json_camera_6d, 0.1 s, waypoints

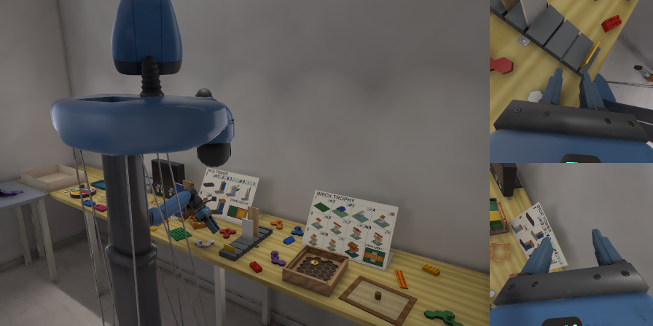R -173 -253 1855, 13 36 92, 58 -78 23, 70. L -148 338 1686, 59 80 -5, -19 7 -98, 32. Base. Camera 881, -1 -96 -26
{"right": {"position": [-0.173, -0.253, 1.855], "rotation": [-0.806, -0.505, 0.308, 0.578, -0.783, 0.228], "gripper": 0.070}, "left": {"position": [-0.148, 0.338, 1.686], "rotation": [0.784, -0.589, -0.196, -0.189, 0.074, -0.979], "gripper": 0.032}, "base": [0.000, 0.000, 0.000]}

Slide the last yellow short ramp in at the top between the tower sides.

{"right": {"position": [-0.173, -0.252, 1.855], "rotation": [-0.805, -0.512, 0.300, 0.582, -0.780, 0.230], "gripper": 0.070}, "left": {"position": [-0.111, 0.355, 1.650], "rotation": [0.755, -0.465, -0.463, -0.435, 0.173, -0.883], "gripper": 0.032}, "base": [0.000, -0.001, 0.000]}
